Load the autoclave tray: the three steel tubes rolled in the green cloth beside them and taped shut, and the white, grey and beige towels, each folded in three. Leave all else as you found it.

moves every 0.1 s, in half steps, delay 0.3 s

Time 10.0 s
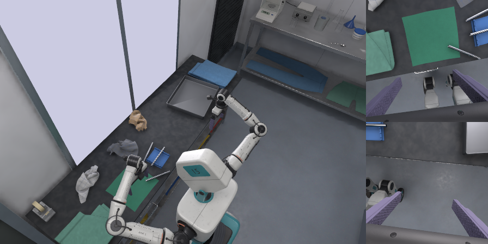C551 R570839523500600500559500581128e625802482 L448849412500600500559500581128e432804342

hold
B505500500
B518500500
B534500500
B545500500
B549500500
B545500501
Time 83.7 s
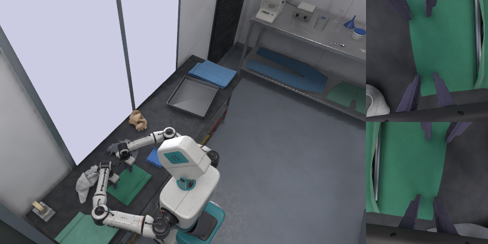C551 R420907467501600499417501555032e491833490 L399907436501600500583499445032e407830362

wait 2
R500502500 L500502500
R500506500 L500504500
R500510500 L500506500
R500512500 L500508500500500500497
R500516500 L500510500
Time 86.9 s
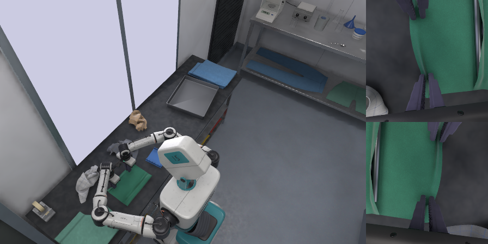C551 R420908466500600500416500555009e491834490 L400908435501600500583500445010e407831361

L503512496498500498495
R509514495499500496490
hold
hold
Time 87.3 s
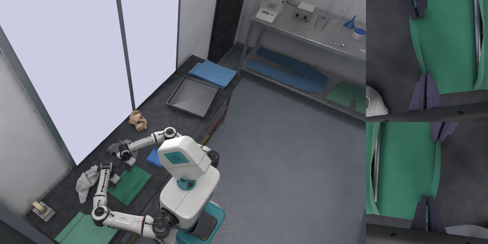C551 R421908466500600500417500555005e492834491 L400908435500600500583500445002e407831361

hold
hold
L505510497
hold
L503512496
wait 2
R509510497 L505506495
R509504497 L505500495
R509496497 L507492495498500500500
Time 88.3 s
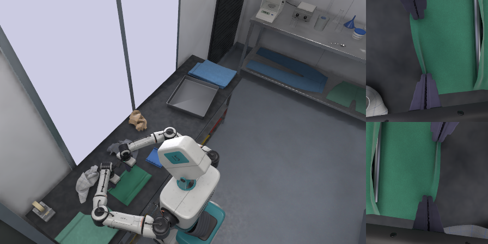C551 R421908466500600500417500555001e492834491 L400908435500600500583500445002e407831361

R508488499 L505484497
R506480501 L505478497
R504478501 L505476495
R506476499 L505474493
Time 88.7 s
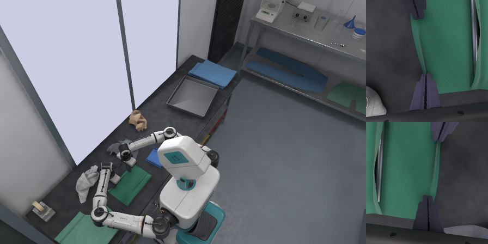C551 R422907465501600499416501555001e492833491 L401907435501600499583499445002e407831361

R509472495 L509472493
R514470492 L512470490
R518468491 L516468487
R520466489 L519466485500500500500
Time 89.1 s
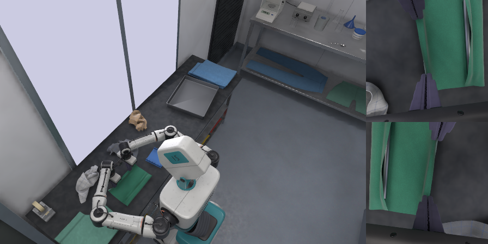C551 R423902465501600499417501555001e493831492 L402901434501600500583499445002e406828359

R523466486 L521468483
R523470484 L523472484
R525476484 L523476484
R527480484e510482510 L525480482e500482488
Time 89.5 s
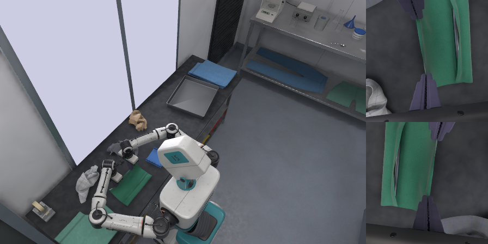C551 R427895463501600499417501555001e494828494 L406894431500600500583500445002e406825357

R527482482 L528482480
R530484481 L530484479
R534486477 L532486477
R536488478 L535488475
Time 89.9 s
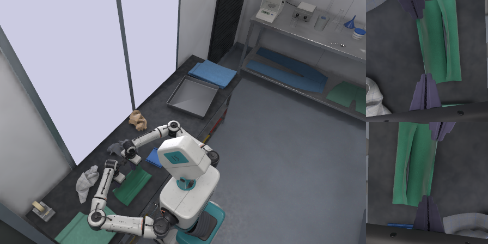C551 R432889459501600499417501555001e497825497 L412889428500600500583500445002e406822353

R537488476 L535488474
R534492477 L535492474
R534496477 L535496475
R534502477 L532502477
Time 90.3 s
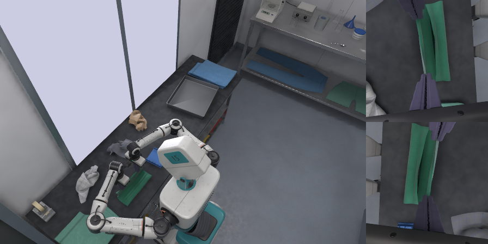C551 R440886454501600499417501555001e499823499 L419886423500600500583500445002e406820349

R534506477 L533506475
R534512477 L535514475
R536516478e504500503 L535518475
R534522477 L532522477
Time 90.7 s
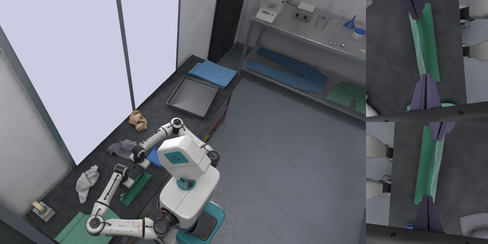C551 R447886449501600499417501555001e501822501 L426885418500600500583500445002e406820346

R532524479 L530524477e499506492
R530526481 L528526480e499506494
R527526484 L525526482e499504494
R523526486 L521526485e499508496
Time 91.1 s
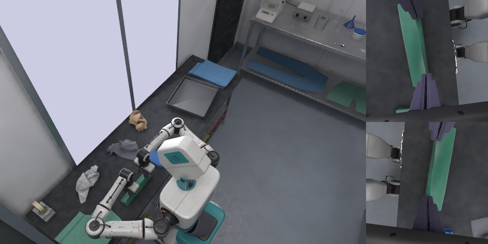C551 R454889445501600499417501555001e503823502 L433889413500600500583500445002e406822343

R520526487 L518526487
R518530489 L516530487
R516532489 L516532487
R516530491 L514530488
